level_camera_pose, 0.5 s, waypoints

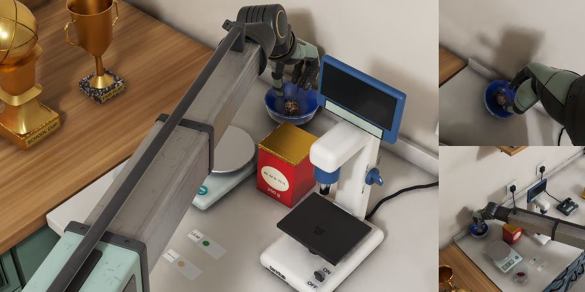R 135 904 1132, 1 100 0, 68 -1 73, 35, tips 15 21 124, 21 71 126, 4 71 125, -12 66 122. Camera 996, 0 69 73, 100 0 0
R534726533501600500568499573035t500500500i500500500m500500500r500500500

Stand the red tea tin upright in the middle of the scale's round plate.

R526711504500600500569500573074t500480500i500522500m500521500r500527500
